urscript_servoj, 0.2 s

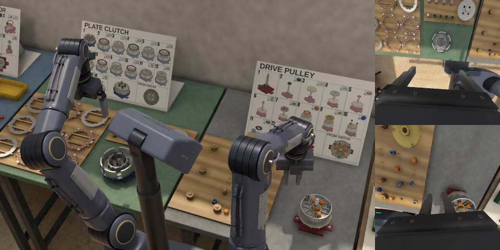R joints -52 30 -65 100 8 63 -31, 436 -238 129, -1 0 -100, 30 -95 0, 26. L joints -15 -5 -21 75 -23 107 -13, 323 391 356, 0 0 -100, 0 -100 0, 110. Torso joints 475. Base. Camera -654 -397 1432, 65 30 -70, 37 -93 -6
servoj([-0.9040, 0.5319, -1.1415, 1.7515, 0.1471, 1.0978, -0.5327]) # right
rq_move(195) # right
servoj([-0.2638, -0.0913, -0.3588, 1.3031, -0.3998, 1.8659, -0.2231]) # left
rq_move(0) # left
set_torso([0.475])
set_base([0.000, 0.000, 0.0000])

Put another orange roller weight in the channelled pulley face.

servoj([-0.8805, 0.6704, -1.0881, 1.6960, 0.2704, 1.0694, -0.4437]) # right
servoj([-0.2634, -0.0923, -0.3593, 1.3050, -0.3991, 1.8652, -0.2233]) # left
